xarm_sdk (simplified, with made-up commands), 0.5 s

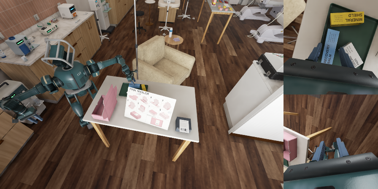R 390 -366 1035, 22 23 -95, -23 -93 -28, 35. L 357 533 917, 24 29 -93, 77 -64 0, 52. Base. Camera 1253 24 1929, -53 36 -76, 57 82 0
right.set_servo_cartesian([390.3, -366.0, 1034.8, -163.6, -8.9, -16.3])
right.set_gripper_position(273)
left.set_servo_cartesian([356.7, 532.7, 917.0, 179.8, -22.2, 50.1])
left.set_gripper_position(405)
base.move(0.0, 0.0, 0.0)

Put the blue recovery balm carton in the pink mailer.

right.set_servo_cartesian([390.4, -365.8, 1034.9, -163.6, -8.8, -16.3])
left.set_servo_cartesian([365.3, 543.4, 883.9, 179.9, -22.1, 50.1])
base.move(0.0, 0.1, 0.0)
